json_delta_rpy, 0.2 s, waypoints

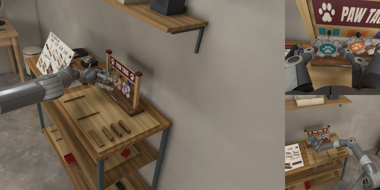R 939 -83 157, 86 -40 -31, -42 -91 1, 64, tips 0 -60 176, 30 126 155, 0 27 178, -30 124 158. Base. Camera -145 -842 937, 75 34 -57, 47 -88 10

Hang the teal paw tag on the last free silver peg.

{"arm": {"position": {"x": 7.0, "y": -4.1, "z": -0.2}, "rotation": {"roll": 0.0, "pitch": -0.1, "yaw": 0.2}, "grip": 0.32, "thumb": {"thumb_x": 0.0, "thumb_y": 3.6, "thumb_z": 0.1}, "index": {"index_x": 0.0, "index_y": 0.2, "index_z": 0.5}, "middle": {"middle_x": 0.0, "middle_y": -4.9, "middle_z": -1.1}, "ring": {"ring_x": 0.0, "ring_y": 1.8, "ring_z": -1.9}}, "base": {"forward": -0.1, "left": 0.0, "turn_left": 0.0}}
